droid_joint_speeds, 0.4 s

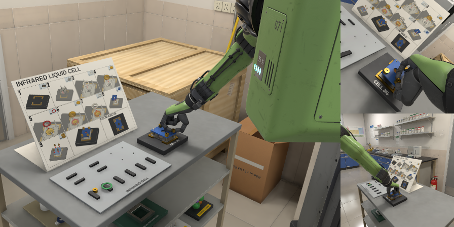R joints -47 62 55 15 86, 154 -676 46, 0 0 -100, 86 -51 0, 2, tips 14 35 106, 22 58 108, 6 45 69, -10 41 62. Torso joints 895. Base. Camera 320 457 658, -12 -90 -42, -99 10 7

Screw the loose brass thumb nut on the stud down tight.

[0.00, 0.00, 0.00, 0.00, 0.00, 0.97, 0.004, -0.018, 0.007, -0.005, 0.019, 0.008, 0.000, 0.000, 0.000, 0.000, 0.000, 0.000, 0.000, 0.000, 0.000, 0.000]
